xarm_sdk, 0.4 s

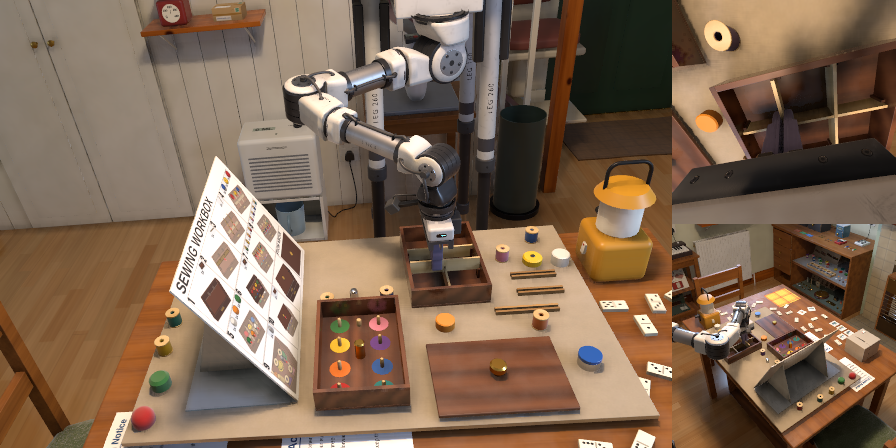R 679 -68 73, 0 0 -100, -100 -1 0, 3. Base. Camera 1575 -206 789, -83 -5 -56, 0 100 -9
arm.set_servo_cartesian([678.7, -67.7, 73.2, -179.9, 0.2, -89.4])
arm.set_gripper_position(21)
base.move(0.0, 0.0, 0.0)

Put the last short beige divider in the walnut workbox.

arm.set_servo_cartesian([678.3, -67.6, 64.4, -179.9, 0.2, -89.4])
arm.set_gripper_position(0)
